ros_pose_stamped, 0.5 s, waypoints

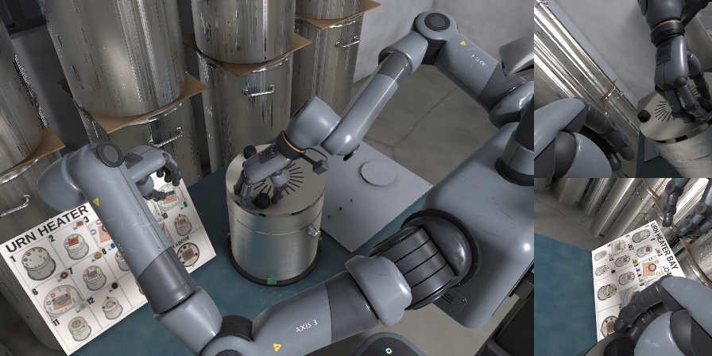R 430 198 286, 0 -1 -100, 56 83 -1, 36, tips 16 20 124, 26 72 125, 6 73 124, -13 42 61. L 523 367 373, 10 -33 -94, -26 90 -35, 20, tips 17 -29 123, 25 -65 125, 6 -65 124, -14 -66 121. Base. Camera -51 625 991, 52 -48 -70, -67 -74 0
right_pose: {position: {x: 0.4298, y: 0.1982, z: 0.2856}, orientation: {x: 0.294, y: 0.956, z: -0.005, w: 0.002}}
right_gripper: {position: 0.0359}
right_thumb: {thumb_x: 0.0158, thumb_y: 0.0204, thumb_z: 0.1236}
right_index: {index_x: 0.0259, index_y: 0.0725, index_z: 0.1247}
right_middle: {middle_x: 0.0056, middle_y: 0.0731, middle_z: 0.1241}
right_ring: {ring_x: -0.0134, ring_y: 0.0417, ring_z: 0.0612}
left_pose: {position: {x: 0.5232, y: 0.3666, z: 0.3730}, orientation: {x: -0.140, y: 0.974, z: -0.174, w: 0.026}}
left_gripper: {position: 0.0197}
left_thumb: {thumb_x: 0.0168, thumb_y: -0.0285, thumb_z: 0.1233}
left_index: {index_x: 0.0251, index_y: -0.0649, index_z: 0.1249}
left_middle: {middle_x: 0.0056, middle_y: -0.0645, middle_z: 0.1244}
left_ring: {ring_x: -0.0142, ring_y: -0.0655, ring_z: 0.1211}
base: {forward: 0.0000, left: 0.0000, turn_left: 0.000}

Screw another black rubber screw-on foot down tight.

right_pose: {position: {x: 0.4289, y: 0.1998, z: 0.2856}, orientation: {x: -0.136, y: 0.991, z: -0.002, w: 0.002}}
right_gripper: {position: 0.0365}
right_thumb: {thumb_x: 0.0161, thumb_y: 0.0198, thumb_z: 0.1236}
right_index: {index_x: 0.0255, index_y: 0.0727, index_z: 0.1247}
right_middle: {middle_x: 0.0056, middle_y: 0.0736, middle_z: 0.1242}
right_ring: {ring_x: -0.0133, ring_y: 0.0407, ring_z: 0.0662}
left_pose: {position: {x: 0.5231, y: 0.3671, z: 0.3727}, orientation: {x: -0.140, y: 0.974, z: -0.174, w: 0.026}}
left_gripper: {position: 0.0201}
left_thumb: {thumb_x: 0.0166, thumb_y: -0.0277, thumb_z: 0.1238}
left_index: {index_x: 0.0247, index_y: -0.0648, index_z: 0.1251}
left_middle: {middle_x: 0.0056, middle_y: -0.0647, middle_z: 0.1245}
left_ring: {ring_x: -0.0146, ring_y: -0.0654, ring_z: 0.1212}
base: {forward: 0.0000, left: 0.0000, turn_left: -0.001}
